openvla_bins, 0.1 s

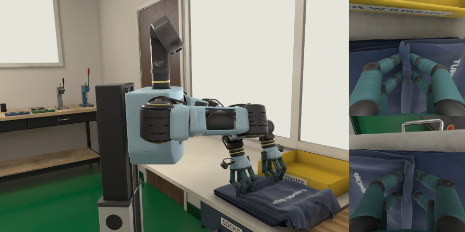R 279 288 1067, 21 97 -11, -51 20 83, 3, tips 19 -5 130, 19 15 130, -19 10 132, -19 -11 131. L 435 265 1167, 20 97 -10, 52 -20 -83, 3, tips 19 8 130, 19 -11 131, -19 -9 132, -19 10 131. Base. Camera 532, -3 -99 -16

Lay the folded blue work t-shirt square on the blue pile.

127 126 128 131 127 131 0 128 128 128 128 128 128 128 128 128 128 128 128 128 127 128 131 128 131 0 128 128 128 128 128 128 128 128 128 128 128 128 128 128 128
